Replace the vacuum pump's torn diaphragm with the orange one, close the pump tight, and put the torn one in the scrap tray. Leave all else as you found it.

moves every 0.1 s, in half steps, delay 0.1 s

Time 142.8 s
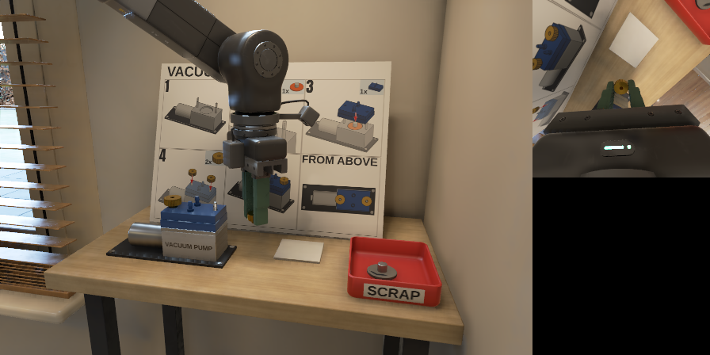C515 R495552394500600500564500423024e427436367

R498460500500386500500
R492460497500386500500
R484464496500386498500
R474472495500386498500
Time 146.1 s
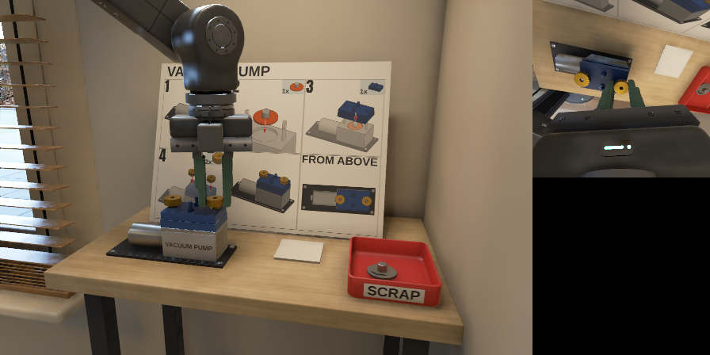C515 R481547390500600500599500484024e417428363

R498500500500618500500
R498500500500618500500
R498500500500618500500
R498500500500618500500
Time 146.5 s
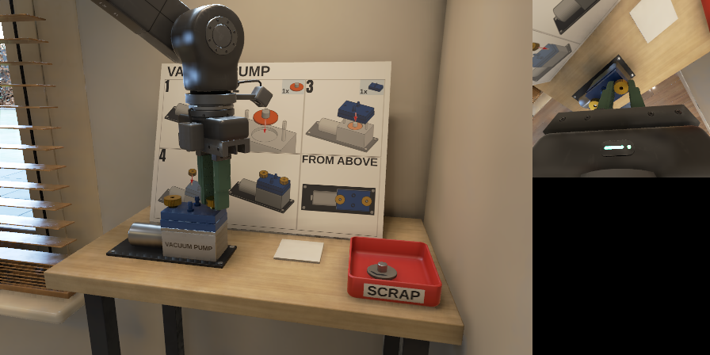C515 R481547390500600500549500413024e417428363

R498500500500618500500
R498500500500616500500
R498500500500616500500
R498500500500618500500
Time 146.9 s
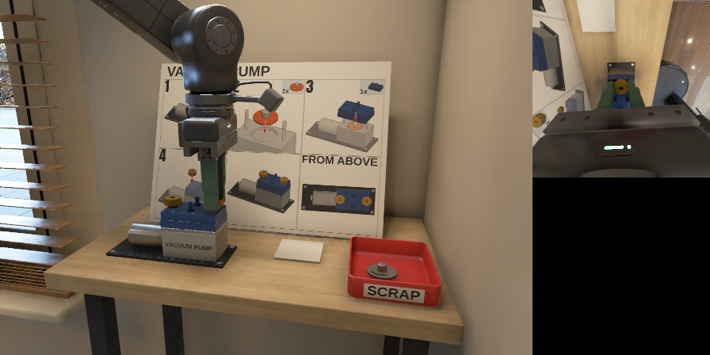C515 R481548390500600500463500407024e417428363

R498500500500618500500
R498500500500618500500
R498500500500618500500
R498500500500616500500
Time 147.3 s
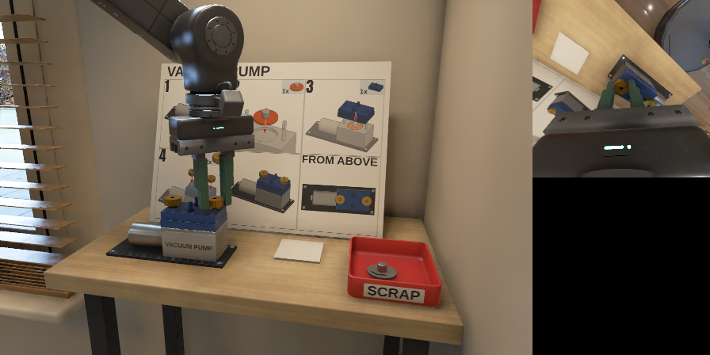C515 R481548390500600500404500472024e417428363

R498500500500606500500
R498500500500590500510
R498500500500554500508
R498500500500518500500
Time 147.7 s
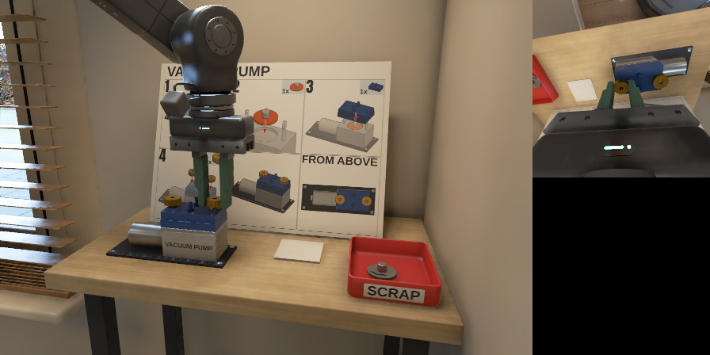C515 R481548390500600500406500535024e417428363

hold
hold
hold
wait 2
R498498498500462500500
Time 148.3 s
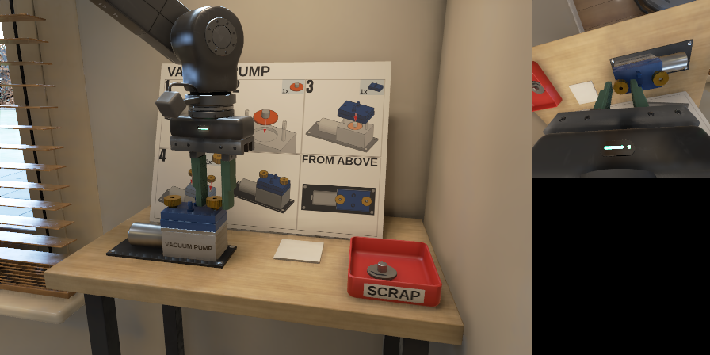C515 R481548390500600500406500535032e417428363

R498498498500420500500
R500498500500398500500
R500498500500388500500
R498500500500384500500
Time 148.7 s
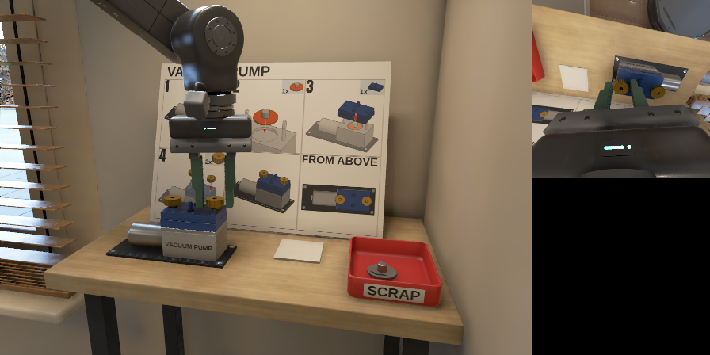C515 R481548390500600500401500486032e417428363

R498500500500382500500
R498498500500382500500
R498498498500384500500
R498498498500384500500
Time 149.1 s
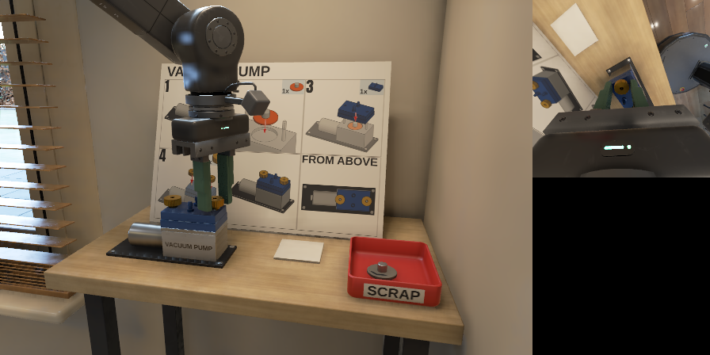C515 R481548390500600500459500409032e417428363

R498498500500382500500
R498498500500382500500
R498498500500382500500
R498498498500382500500
